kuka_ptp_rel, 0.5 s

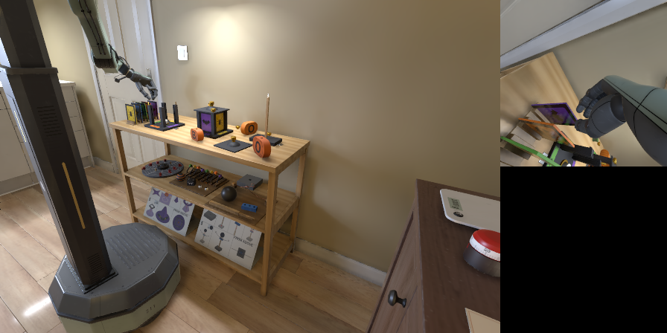R joints -61 39 52 -49 -90 40, 524 448 925, 9 -57 -82, 99 15 0, 14, tips 19 40 149, 31 72 150, 8 72 150, -13 48 80. Torso joints 741. Base. Camera -275 -1096 1185, 69 59 -42, 66 -75 3

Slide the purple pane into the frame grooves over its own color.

PTP_REL {A1 0.04, A2 0.22, A3 -3.68, A4 -0.11, A5 3.04, A6 1.93}
GRIP(13.5)
